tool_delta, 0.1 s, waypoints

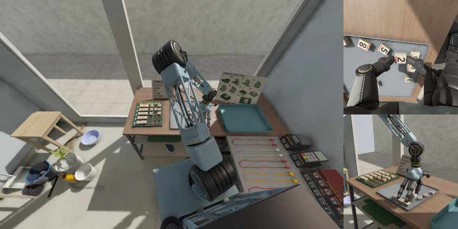R 277 833 647, 0 100 -4, 5 -4 -100, 29, tips 0 -28 176, 30 115 164, 0 24 178, -30 115 164. Camera 908, 0 78 62, 100 0 0

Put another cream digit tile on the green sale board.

R425483497500502438485t500502499i500500500m500497499r500500500
